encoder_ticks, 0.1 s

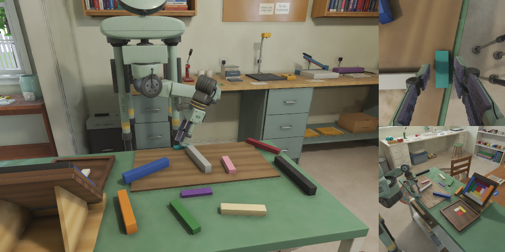R joints -114 73 77 139 72 96 51, 463 135 45, 8 -41 -91, -98 -20 0, 40. Torso joints 619. Camera 1313 30 450, -92 14 -37, 16 99 -1
756,2879,2923,3624,2864,3145,2626,40,619

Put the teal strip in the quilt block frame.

763,2884,2939,3639,2893,3141,2612,20,619
